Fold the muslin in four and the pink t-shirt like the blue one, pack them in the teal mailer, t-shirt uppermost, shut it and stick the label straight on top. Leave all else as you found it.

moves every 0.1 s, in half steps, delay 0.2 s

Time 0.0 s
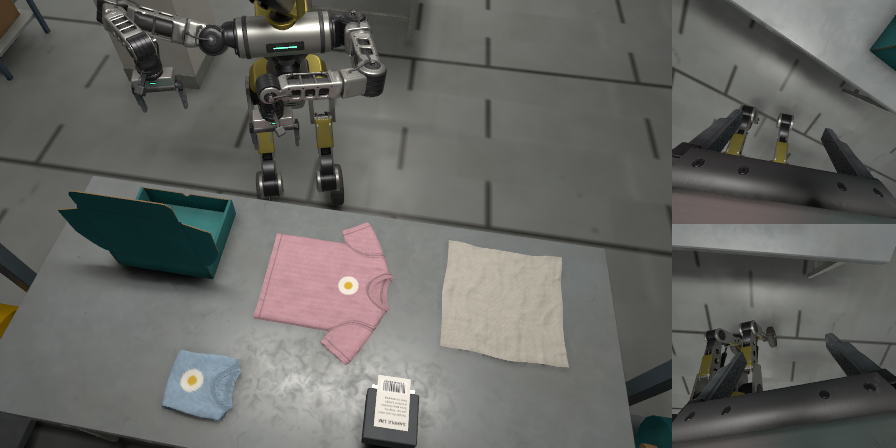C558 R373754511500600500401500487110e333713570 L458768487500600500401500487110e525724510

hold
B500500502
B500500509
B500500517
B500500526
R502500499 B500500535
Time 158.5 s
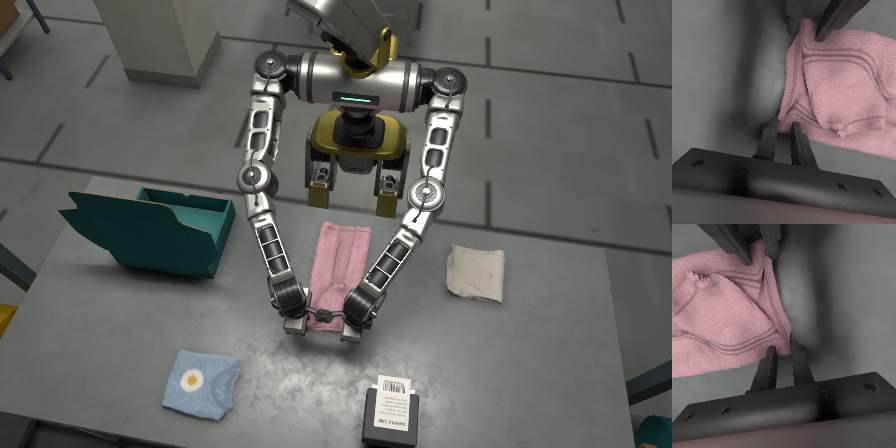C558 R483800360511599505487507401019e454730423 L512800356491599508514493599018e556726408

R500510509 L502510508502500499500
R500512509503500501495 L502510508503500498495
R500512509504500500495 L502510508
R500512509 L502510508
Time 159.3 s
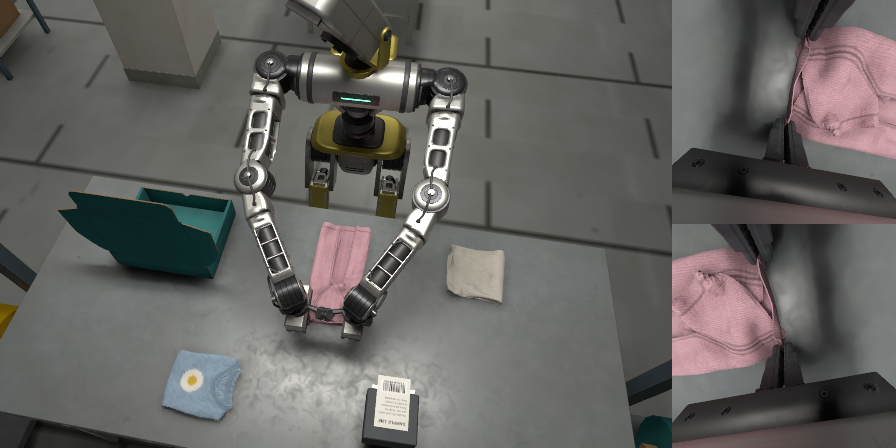C558 R483800362512599508487509401004e453730423 L512800358491599510514491599004e558726408

hold
hold
hold
R498496508500500500500 L502496508500502500500
R499482514498500501500 L506482515497502502500
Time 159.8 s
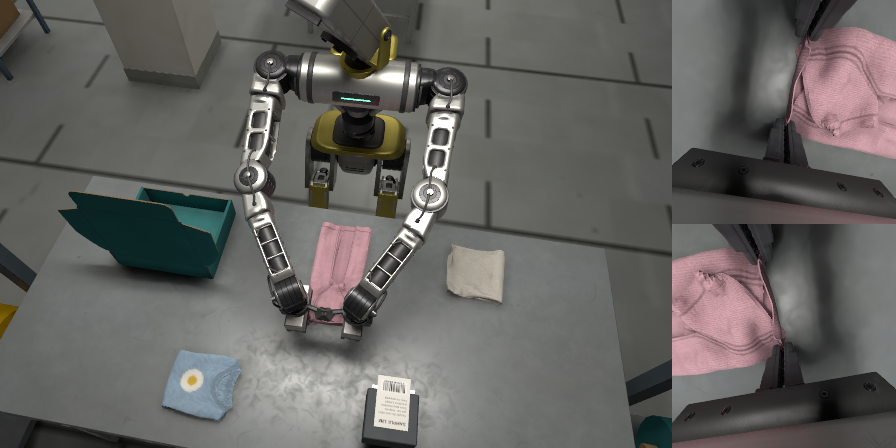C558 R483800362512599508487509401004e453730423 L512800358491599511514491599003e557726408

R500470516497500502500 L506470515494500501500
R502466515494500501500 L504468516496500500500
R501470513 L502470515496500500500
R501472513496500500500 L503472514496500500500
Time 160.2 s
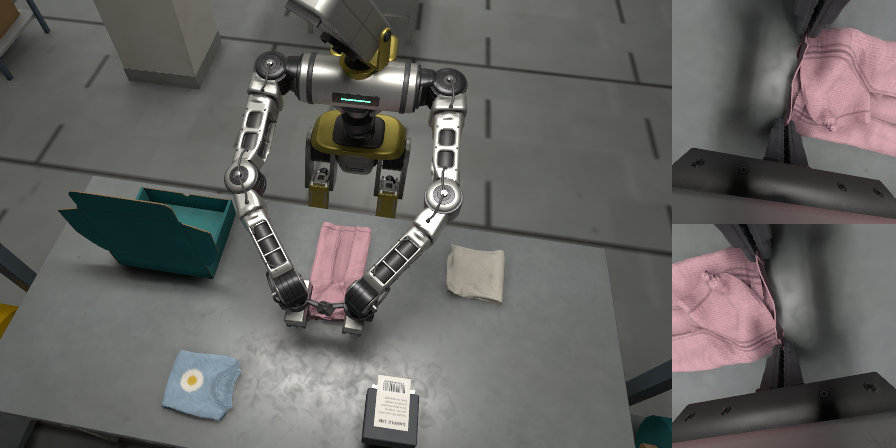C558 R483797364511599506487508401004e446730424 L513797360490599508514493599003e566723406

R504472516496500500500 L504472516496500500500
R503474517496502500500 L503472517496500500500
R501474518496502500500 L504474519496500500500
R502474520494500501500 L504474519494500501500e532476500
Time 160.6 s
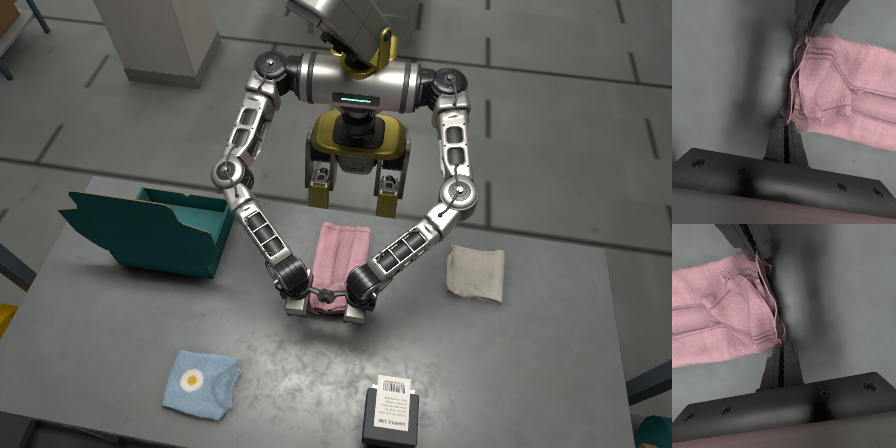C558 R484790368511599502487503401004e437728426 L513790364490599504514497599003e575719405

R504472523494500501500 L504474523494500501500
R505474525494500501500 L504472523494498501500
R503474526494502501500 L505474525494498501500
R503474526494502501500e474488510 L504474528494500501500
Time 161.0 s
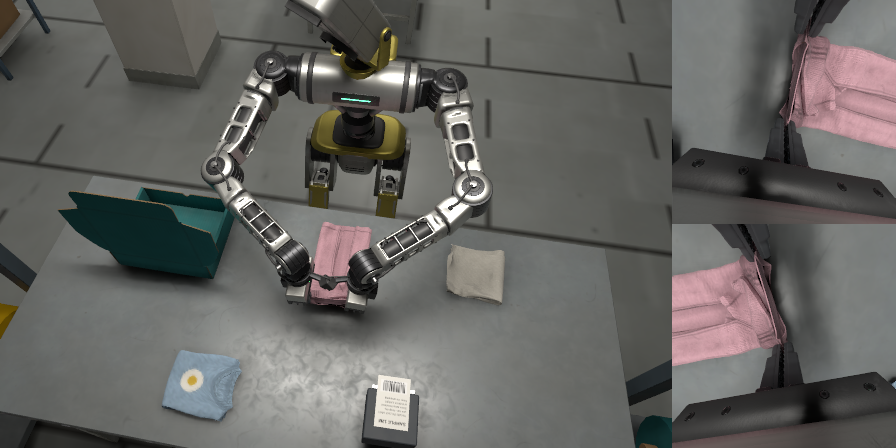C558 R485784372510599497486498401004e431727429 L514784368489599500514502599003e581714405

R504476528494500501500e475486509 L505476529494500501500
R505478529494500501500 L505478529494500501500
R505480534494500501500 L506478531493500500500
R504478535494500501500 L506478535493500500500
